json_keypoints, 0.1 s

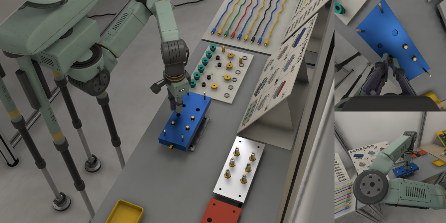R 543 68 962, 0 0 -100, 84 -55 0, 9. Base. Camera 1073 -720 2029, -39 53 -75, 85 52 -8
{"arm": {"points": [543.3, 67.9, 1081.6, 530.9, 75.8, 961.7, 554.9, 60.1, 961.6]}, "base": [0.0, 0.0, 0.000]}

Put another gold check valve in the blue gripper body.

{"arm": {"points": [544.1, 66.7, 1074.6, 535.4, 72.1, 954.6, 552.1, 61.2, 954.6]}, "base": [-0.1, 0.2, 0.000]}
